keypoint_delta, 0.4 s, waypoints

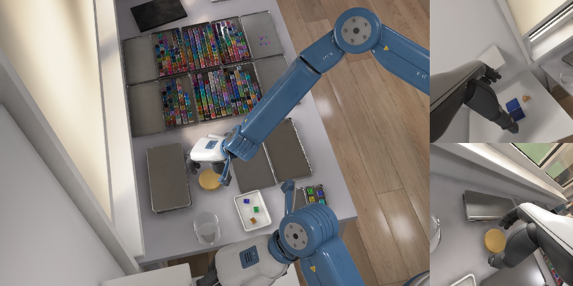R -157 1479 847, 1 100 -1, -86 1 50, 96, tips 22 8 176, 33 124 178, 9 126 178, -14 57 94, -30 55 84. L -42 1102 369, 0 100 0, 98 0 19, 136, tips 22 15 175, 30 -149 177, 6 -149 178, -18 -150 173, -40 -147 146. Camera 1527, -8 83 55, 100 10 0

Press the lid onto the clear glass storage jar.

R501518501484500508513499491t499509500i500490500m500491500r500500500l500500500 L501500500499500500499500500
